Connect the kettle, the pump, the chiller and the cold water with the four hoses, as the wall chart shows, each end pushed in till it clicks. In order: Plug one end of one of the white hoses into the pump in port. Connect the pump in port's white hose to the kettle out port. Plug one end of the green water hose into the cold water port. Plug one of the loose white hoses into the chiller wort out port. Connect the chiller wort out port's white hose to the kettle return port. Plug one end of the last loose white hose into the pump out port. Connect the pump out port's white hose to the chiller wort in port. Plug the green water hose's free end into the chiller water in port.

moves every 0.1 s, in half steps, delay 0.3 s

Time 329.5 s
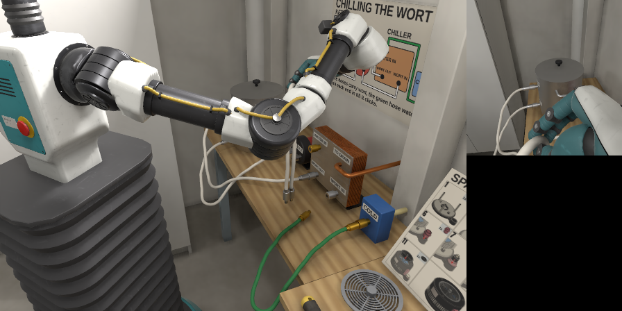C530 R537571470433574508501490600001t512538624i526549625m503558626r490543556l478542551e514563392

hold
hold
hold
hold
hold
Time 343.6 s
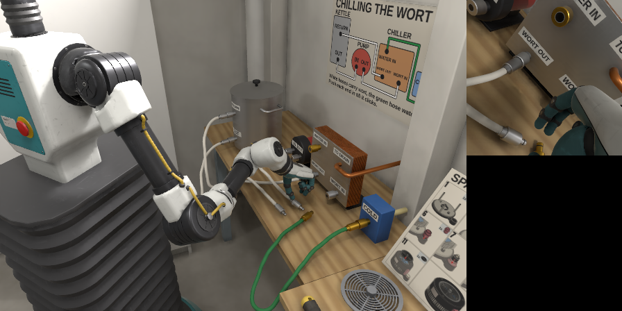C530 R542656461509600496586494550028t515525624i524568625m506568625r490540566l479539560e471611384

R500498503
hold
hold
hold
R498510509500490500500
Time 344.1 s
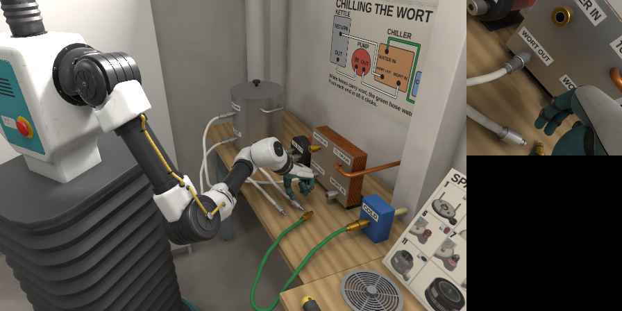C530 R543656461509600496586495550028t515525624i524568625m506568625r490540566l479539560e471611385

R496522517500482500500
R495528522500478500500
R496530520500480500500
R497534516500484500500
R498534512500488500500
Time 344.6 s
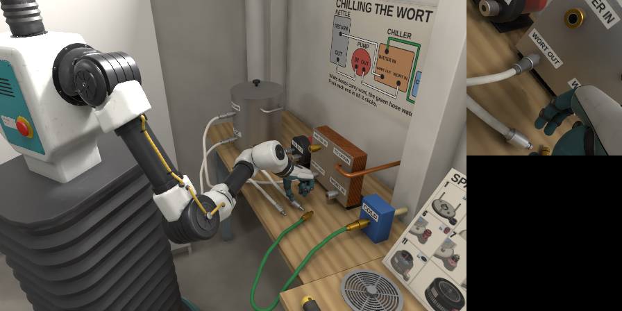C530 R542660464509600497580495559028t515525624i524568625m506568625r490540566l479539560e470612387

R500532506
R502528501
R500514500
hold
hold
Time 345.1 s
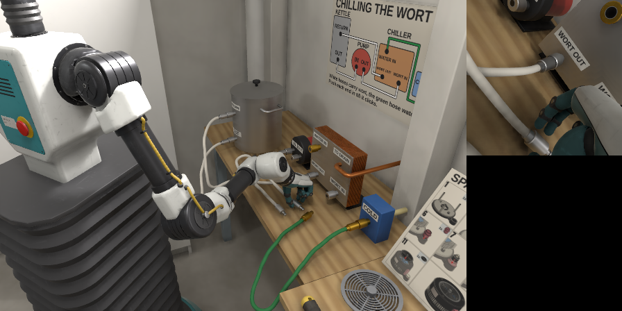C530 R542669466509600497575495566028t515525624i524568625m506568625r490540566l479539560e468614391

Rt500505500i500495500m500495500
hold
R499498502i500494500m500495500
Rt500504500i500494500m500495500
Ri500494500m500495500
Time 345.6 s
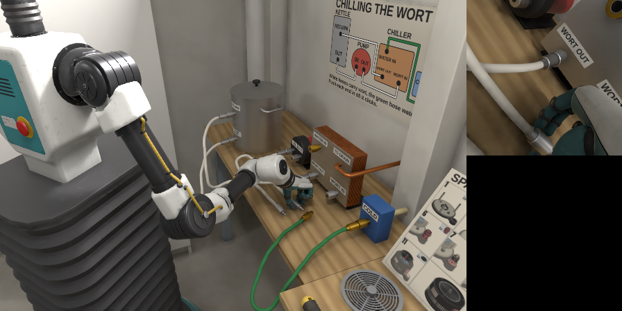C530 R543670466509600497575495566021t515528624i524565626m506565625r490540566l479539560e468615391

Rt500499500i500499500m500498500
Rt501510497i499495498m500497498r500500499l500500499
Rt502521493i498491496m499493496r500500497l501500497
Rt503528490i498487495m499489495
Rt503526490m499489495r500500497l501501497
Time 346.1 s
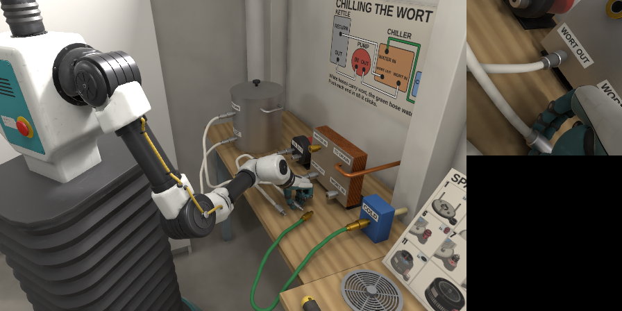C530 R543670466509600497575495566016t515529624i524560626m507561625r490540566l478539560e468615391

Ri497486495m499488495r500500497l501500497
Ri497486495l500500498
Rr500500497l500500498
hold
R497492500r500501497l500501498
R497472503498498499500
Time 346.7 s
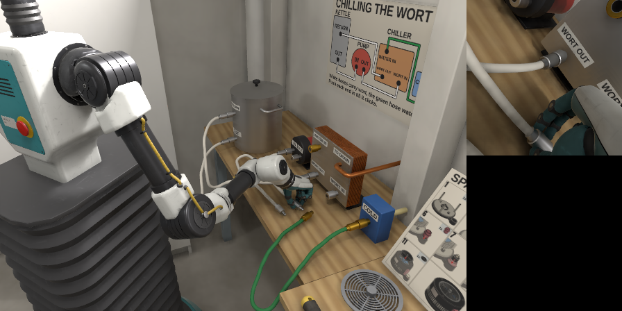C530 R543670466509600497575495566014t515532624i524560626m505560625r490540561l479539555e468615391

R496448507497498497500
R494440519492494494500t502525490r500501498l500501498
R491446529488490490500
R492458538486486485500
R490470539486484485500r499502499
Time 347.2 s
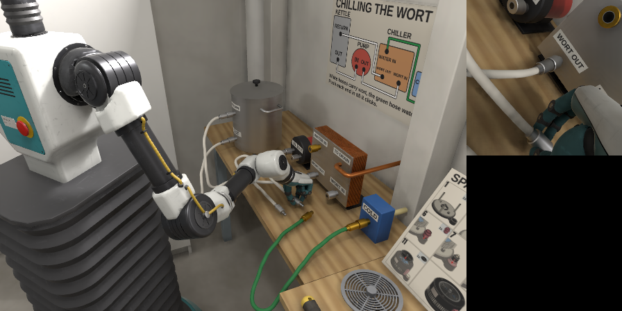C530 R542663467511599496574495567014t515532624i524560626m505560625r490541558l479540553e469614391

R492474540486482485500
R490478539488482487500
R490482536490480487500
R491486532493476489500
R492488528495474493500
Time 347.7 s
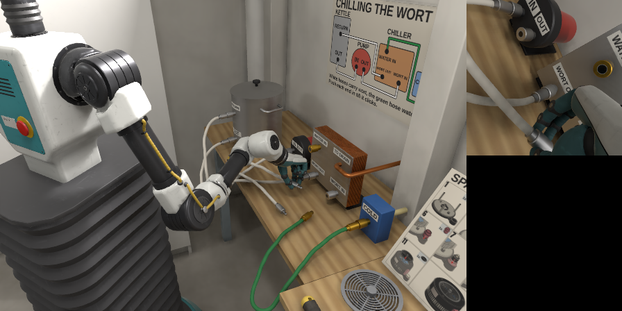C530 R541654476524596486563495577014t515532624i524560626m505560625r490543556l478541551e465617403

R492492525498474496500
R490494523501474498500
R492496522500474500500
R494496519500472500500
R494498519502472501500
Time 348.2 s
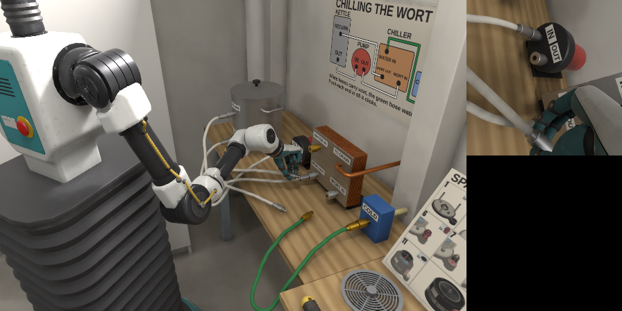C530 R539652485534593489542495590014t515532624i524560626m505560625r490543556l478541551e465618406

R493498518500474503500
R493498518500474503500
R493498518500474503500
R494498516500474503500
R493498518502472501500
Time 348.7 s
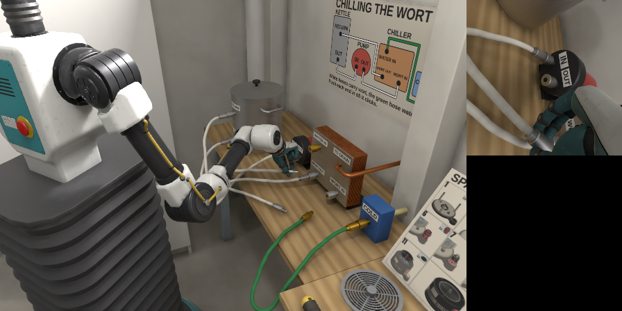C530 R538652490535594497521496598014t515532624i524560626m505560625r490543556l478541551e469616407

R493500518502472501500
R493500520500474503500
R493500523500474503500
R490500531500474503500
R486502538500474503500
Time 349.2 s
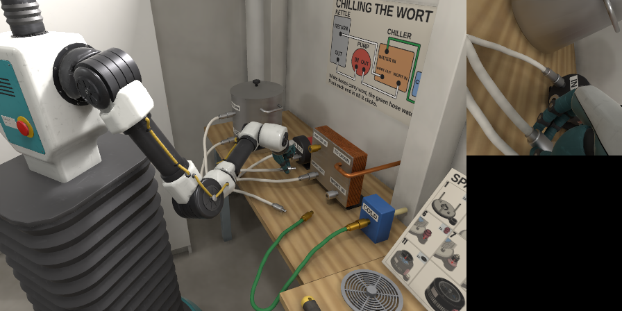C530 R537653495533594505497495600014t515532624i524560626m505560625r490543556l478541551e473614408

R481506550500476503500
R479510558500478503500
R481512565499482502500
R488514563499488502500
R504514548499492502500
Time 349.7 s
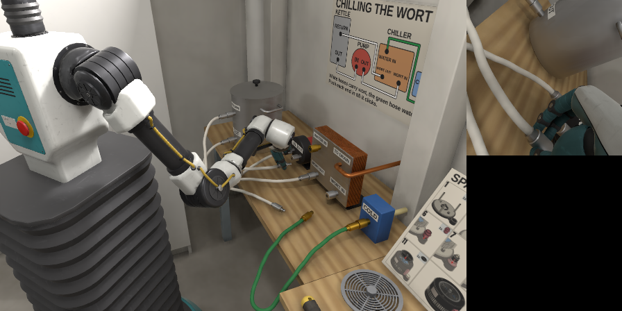C530 R534655505529595513474495597014t515532624i524560626m505560625r490543556l478541551e475612420

R518512531
R517504514
hold
hold
hold
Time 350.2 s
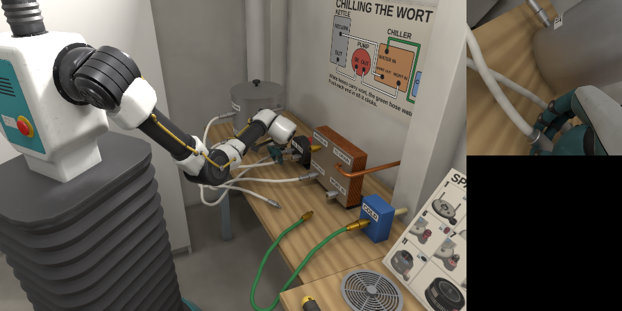C530 R535659518526595514466496594014t515532624i524560626m505560625r490543556l478541551e477607434

hold
hold
R506498502
R512500505t501524490i497485494
R510498503
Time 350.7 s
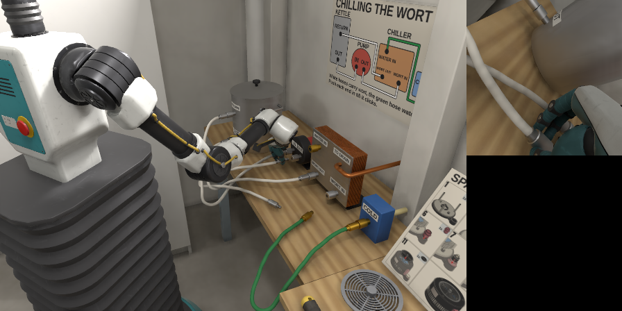C530 R535659518527595514466496594014t515532624i524560626m505560625r490543556l478541551e477607434

R504498501
R504496501
R506494502
R507494504
R506496502
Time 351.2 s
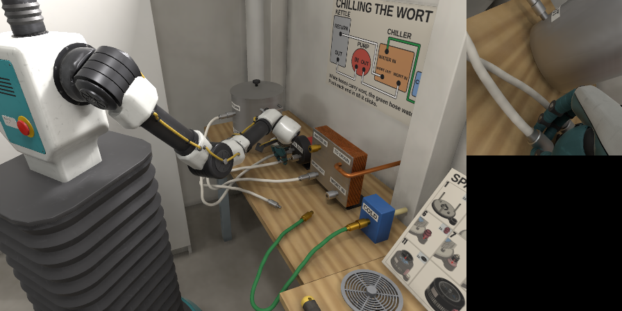C530 R538660519527595514466496594014t514532624i523560625m505560625r490543556l478541551e478605437

R504496501
hold
hold
R503494500500498503500t502529488i498483493m500487493
R507494501499496507500t503531487i498482493m500485493
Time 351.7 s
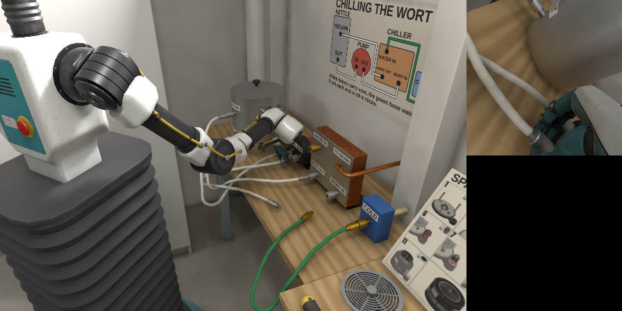C530 R539660520527595514466496594014t514532624i522560625m505560625r490543556l478541551e479604438

R510492503499496507500t503532486
R512492502499498504500t502532486i498481492
R510492501499498502500
hold
hold
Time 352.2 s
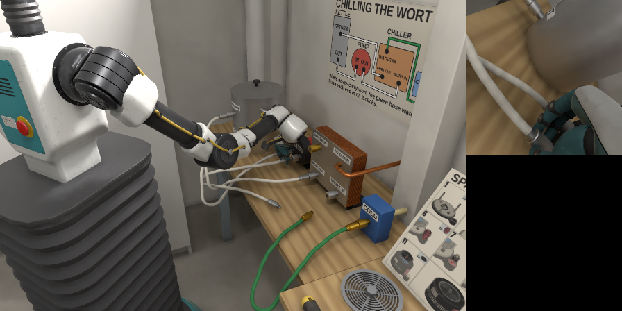C530 R541660520522597514464495593013t516531624i524560625m505559625r490543556l478541551e482600441

hold
hold
R498496499t500517495i497491497m500493497
R496496499t501500500i500500501m500499500
R487498494503496497500t500498500i500502500m500502500
R477502490504490493500t500496500i501504500m500504500
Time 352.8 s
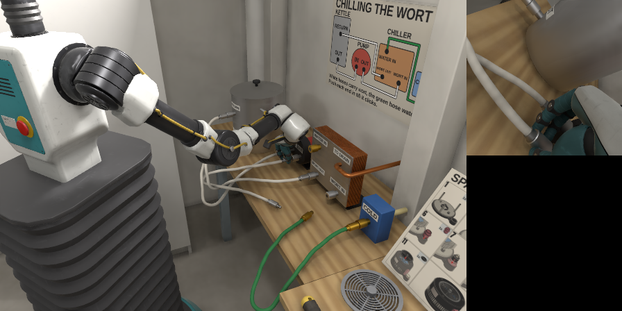C530 R541659520521597514464495593014t516531624i525560625m506559625r490543556l478541551e483600441

R465504486503486490500t500495500i500508499m500507500r500499502l500499501
R460502485505484488500m500507500r501497503l501497503
R469502487505488491500t499498500i499504500r500499505l501498505
R482500493504492495500m501502500r500499503
R491498498t499501500r500501505l500500502
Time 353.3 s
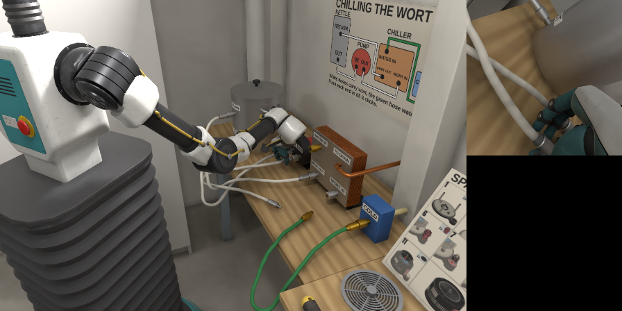C530 R535660518526595519455495589027t516525624i525568625m506567625r490542557l478540552e479606434

Rt500501500r500499505l500501503
hold
R498496499t500505500i500494500m500496500r500499503l500500503
hold
Rt500504500i500494500m500495500
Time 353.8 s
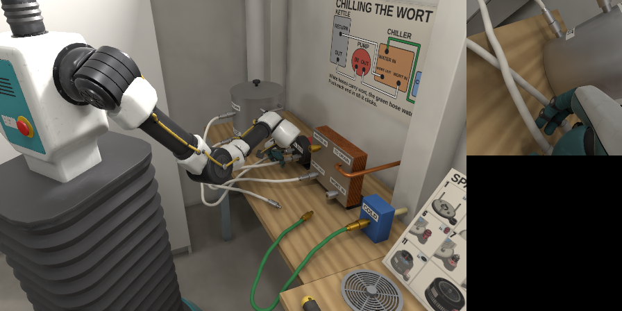C530 R533661517527594521452494588028t515525624i524569626m507568625r490541564l478539557e478607432

Rt500504500i500494500m500495500
Ri500494500m500495500
Rt500504500i500494500m500495500l501500500
Rt500504500i500493499m500495500
Rt500504500i499493499m500495500
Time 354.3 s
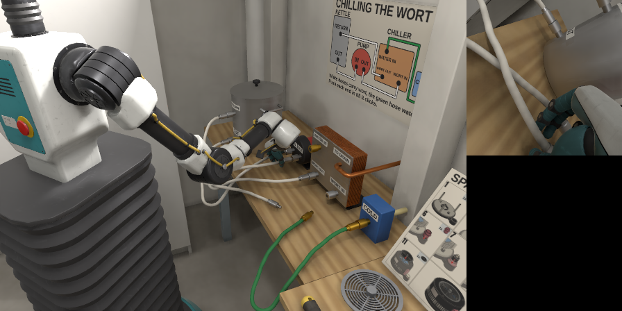C530 R533661517527594521452494588013t515532624i524559626m507561625r490540566l478539559e478607432

R500496500t500505500i499492499m500495500
R506494502t500501500i499497499m500495500
R515490505m500494499
R520488507m500493499
R525490508500500497500t498504499i499495499m499497499
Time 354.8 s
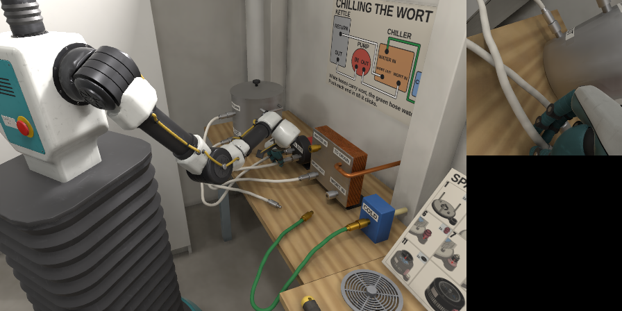C530 R533661517527594521452494588009t515532625i525556627m507556626r490540566l479539559e478607433

R523492507t499518495i497490497m498492496r500500498l500500499
R522492505t501531488i496484494m498485491r500500497l500500497
Rt502538481i494479490m498478487r500500497
Rt501537481r500500497l501500497
R506492500t500537481r500500497
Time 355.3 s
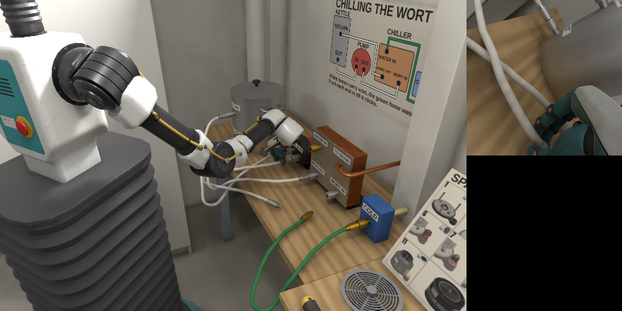C530 R536660519527594521452494587006t519535625i524556626m508556627r490540565l479539558e480604436

R498494496i491479491r500500497l501501498
R488496492r500500497l500500498
R481496492i491479491r500500497l500500498
R479496490t500537481m498478487l500500498
R481498492r500501498l500501498
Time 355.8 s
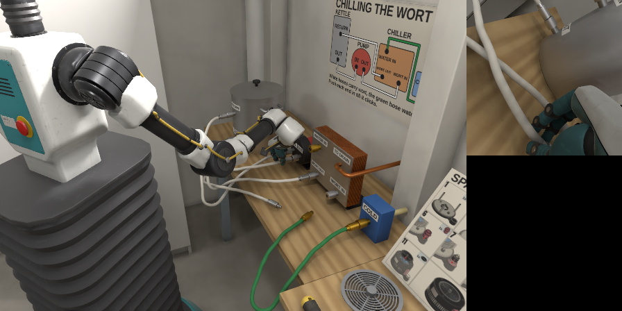C530 R536660519528594521452495587005t521536625i527555626m506556627r490540561l479540555e480605434

Ri493478490
Rl500501499
Rt501538481r499501499l500501499
hold
Rr499501499
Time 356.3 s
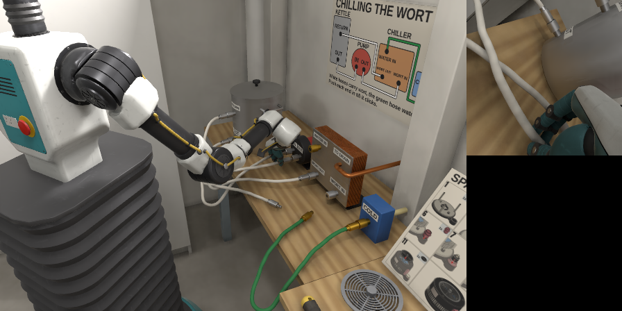C530 R534660517528594521452495587005t519535625i525555627m508555627r491540558l479540552e478607432

Rr500501499
Rr500502499
hold
hold
hold
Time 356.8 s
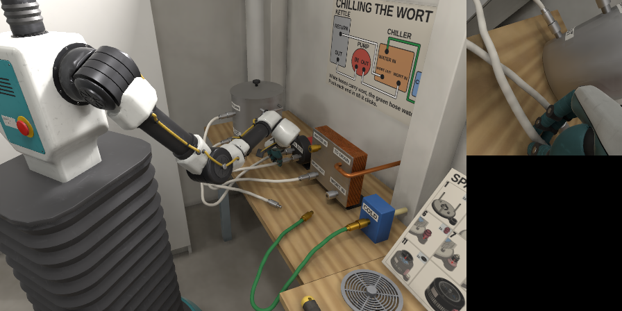C530 R533660517528594521452495587005t519535625i525556627m508555627r490542556l478541551e478607432

hold
hold
hold
hold
hold
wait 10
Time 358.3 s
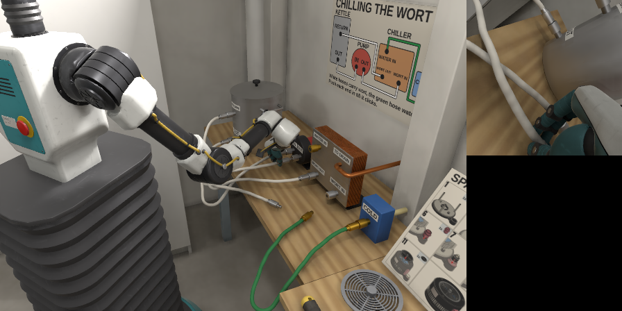C530 R533660517528594521452495587005t519535625i525556627m508555627r490543556l478541551e478607432

R504496501
R510498503
R509496502
Rt501537481i494478490m497479488
Rt499527488i496486494m498488492r500499502l500499501
Rt497505497i499505499m499505498r500499504l501499505
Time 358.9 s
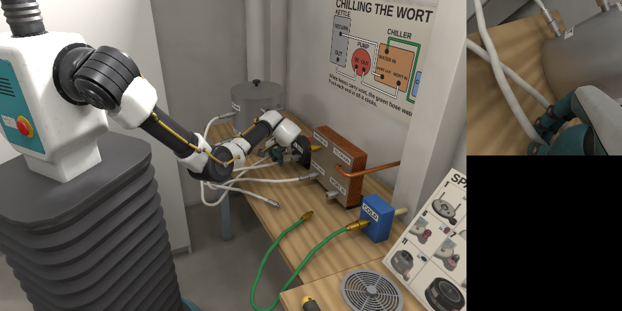C530 R534661518527594521452495587005t519535625i525555627m508555627r490543556l478541551e478606434

Rt496489500i499514500m500517500r500497507l501497506
Rt496485500i499516499m499514499r500498507l500499506
Rt497484501m499513499r500499505
Rt499493500i500504499m499504499r500500502l500500503
Rt500499500m499500500r500500502
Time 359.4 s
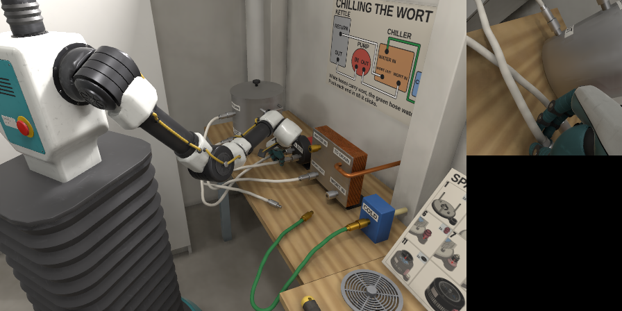C530 R535660518528594521452495588029t515525624i523570626m507570626r490540564l478539558e479606433

Rm500498500r500500501
hold
R497494497
R493478496
R488458492500502500500
R486446488500510500500
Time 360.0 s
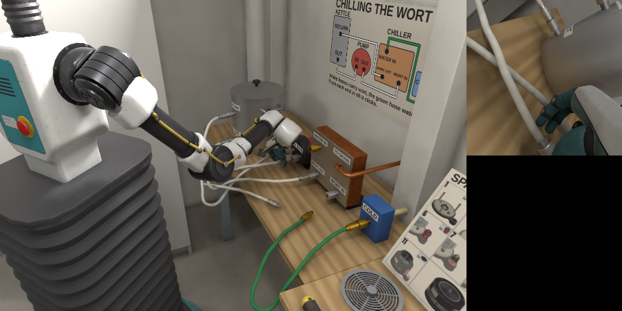C530 R535660518528594521452495588034t515522624i523572625m506571625r490540566l478539560e479607433

R488444490500516500500
R492448494500520500500
R495454496500522500500
R495464496500518500500
R497470497500514500500
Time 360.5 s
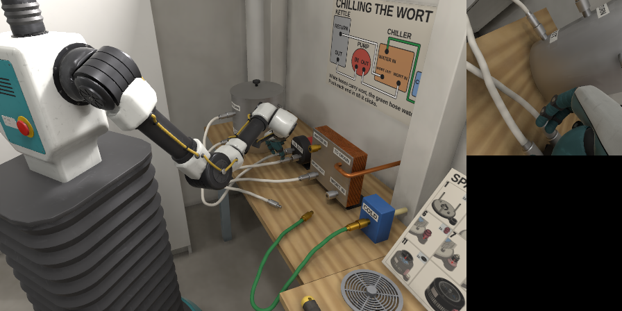C530 R533648516530594518461495592034t515522624i523572625m506571625r490540566l478539560e477609428

R498482499500508500500
hold
hold
R493518502500492500500t500504500i500496500m500496500
R490540505500482500500t501509498m500497499r500500499l500500499
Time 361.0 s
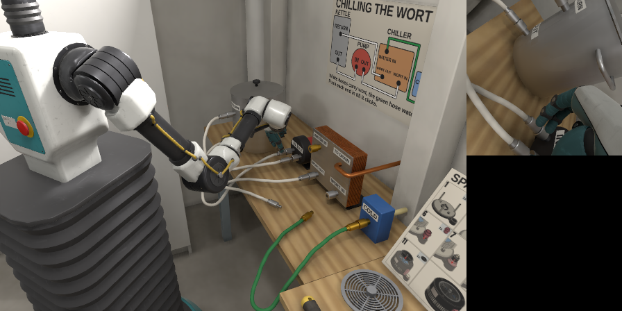C530 R533642515531594515471494596034t515522624i523572625m506571625r490540566l478539560e475611427

R489550507500476500500t500503500m500497500r500501500l501500500
R490550505498476499500t501510498i500496499m500495499r500500499l501501499
R495548506498482499500t499497501i501500500m500501501r500500501l501500500
R499544507500488500500t500508498i500495499m500497499r500500499l500500499
R502536507t499495501i500501501m500501501r500500501l500500501
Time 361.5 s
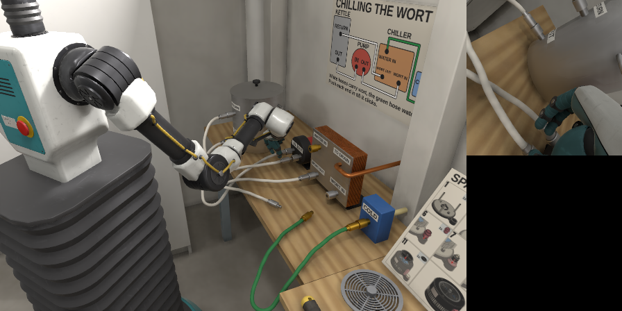C530 R531653516529594519457495590023t516529624i523567625m506567625r490540566l479539559e476610429

R503528505
R503514503
Ri500501500m500501500
R497496500
hold
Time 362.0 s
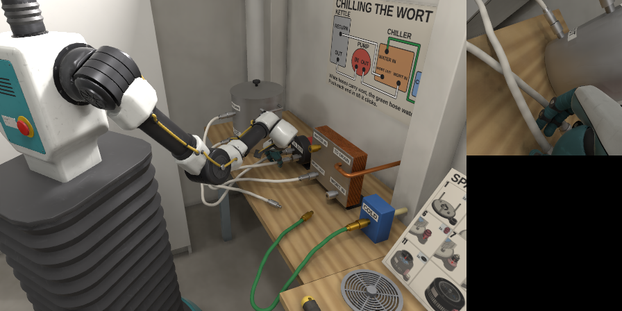C530 R532662518528594520453495588025t515527624i524567626m506567625r490540566l479539560e476608433

Rt500505500i500495500m500495500
hold
Rt500505500i500495500m500495500
Rt500504500i500494500m500495500
Rt500504500i500495500m500495500
Rt500504500i500494500m500495500
Rt500504500i500494500m500495500
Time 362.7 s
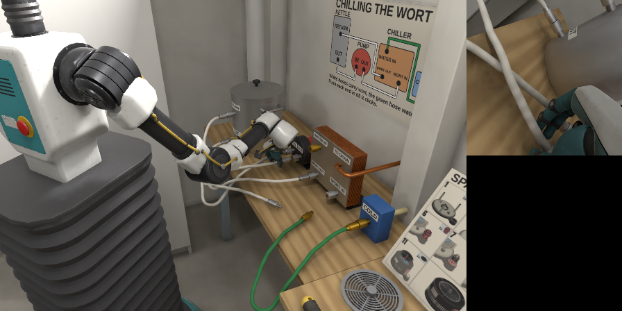C530 R532662518528594520453495588015t515531624i524562626m506562625r490540566l479539560e476608433

Rt500505500i500494500m500495500
R498496499t500506500i500492499m500495500
R501492496t500503499i499496498m500494499
R507488495i498497498m500493499
R511484496m500492499
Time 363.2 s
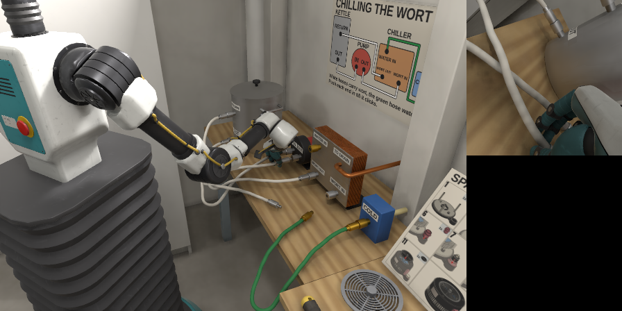C530 R532662518528594520453495588008t515533625i525557627m506555626r490540566l479539560e476608433

R517484499t501519495i498490497m499493496r500500499l500500499
R521486503t502532488i496483494m498487491r500500497l500500497
R525488505t504541480i495479491m497482487
R528490508r500500497l501500497
R529490509r500500497l501501497
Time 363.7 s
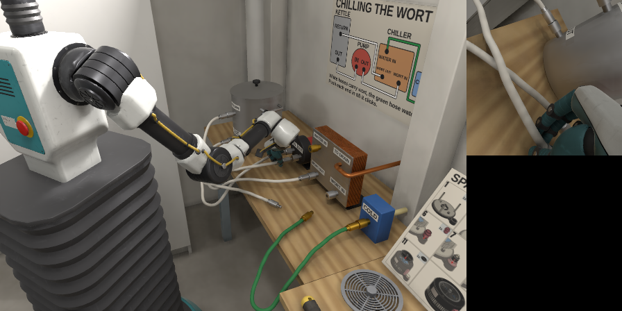C530 R534660518527594520453495588005t516534625i524554626m507554627r490540566l479539559e478606434

R528488508r500500497
Rr500500497l500500498
Rr500500497l500500498
Rl500500498
Rr500501498l500501498
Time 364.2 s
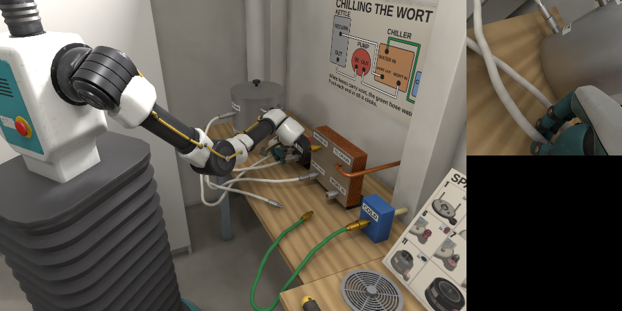C530 R536660518526595520452495588001t516539624i523554626m508555627r490540561l479540555e481604436

Rr500501498
Rl500501499
R510490503r499501499l500501499
R503490500
R494492498r500501499
R485492495r500502499
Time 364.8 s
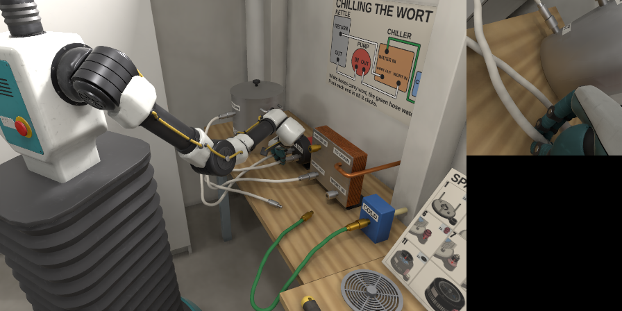C530 R536660518526594520452495588001t516539624i523554626m508555627r490541557l478541552e480604436

R485492495
R485494495
hold
hold
hold
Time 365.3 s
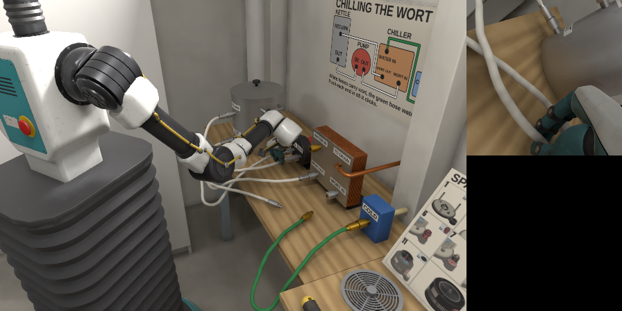C530 R535660518528594520453495588001t516538624i523554626m507555627r490543556l478542551e478607433

R494496498t504535482
R497496500t502524489i498488495m498488492r500499502l500500501
R496496499t500502498i500505499m499504497r500499504l501498505
R494492498t499486500i501515500m499515498r500497507
R488476495t499484500i501517499m500516498r500498507l501498506
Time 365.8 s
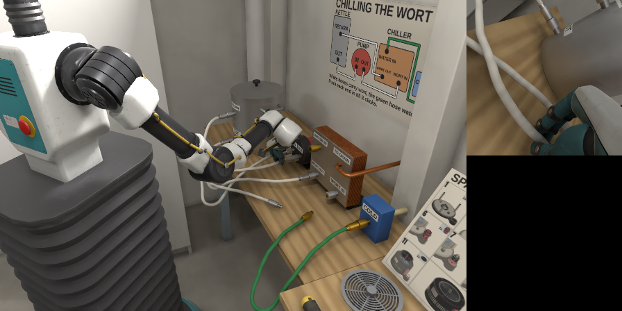C530 R535660518528594520453495588001t516538624i523554626m507555627r490543556l478542551e478607433

R485456493501502498500t499484500i501515499m500513500r500499505l500499504
R488448490501508498500t500493501i500506500m500504501r500500502
R489444491500514500500t500499501r500500502
R492448494499520502500t500501500i500499500l500500501
R495454496500522500500
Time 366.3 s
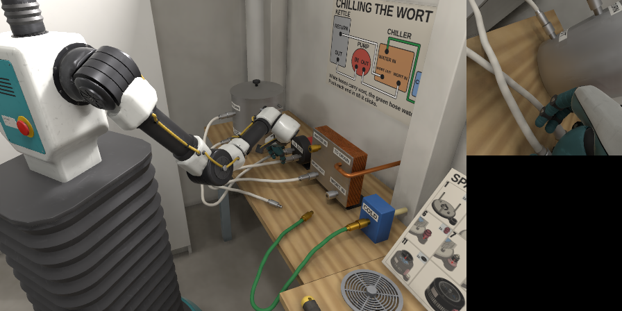C530 R533653516529594520455495589037t515521624i524573625m506573625r490540565l479539559e477608429

R497464497500518500500i500499500
R497472497500514500500
R497482497
R497492497500504500500
R498496499
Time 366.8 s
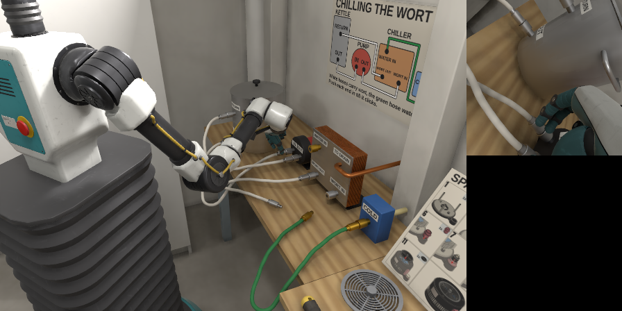C530 R532643515531594515471495596035t515522624i524571625m506572626r490540566l478539560e475610427

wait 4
R496496499
hold
hold
hold
R493498484500508500500t500503500i500498500m500498500
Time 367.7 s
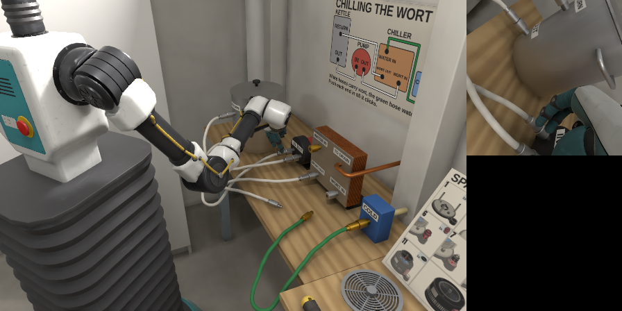C530 R532642515531594514472495596035t515522624i524571625m506572626r490540566l478539560e475611427

R489498467500518500500t501513498i499493499m500493498r500500498l501501498
R485500453500526500500t500504499i500498499m500497499r500500499l501500500
R483502449499532502500t501514497i499493499m500492498r500500498l500500498
R483504446499534502500t500495501i500502501m500501501r500500501l500500501
R483506446500534503500m500502501l500500501
